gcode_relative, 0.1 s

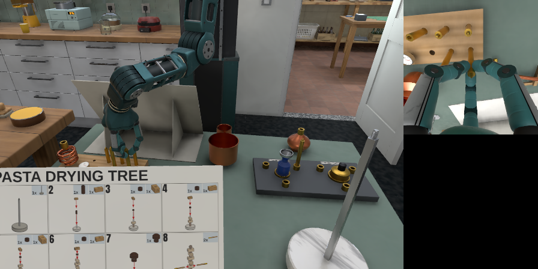R 292 -247 107, 0 0 -100, 67 74 0, 6, tips 0 -10 151, 10 6 152, -10 6 151. Base. Camera 935 -8 550, -86 -2 -51, -2 100 -1

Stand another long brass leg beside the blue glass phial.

G91 G1 X0.0 Y0.0 Z0.0 A0.0 B0.0 C0.0 S18.9
M100 (thumb) 0.0 1.3 -1.2
M100 (index) -1.6 -1.1 -1.7
M100 (middle) 2.1 -0.6 -2.6
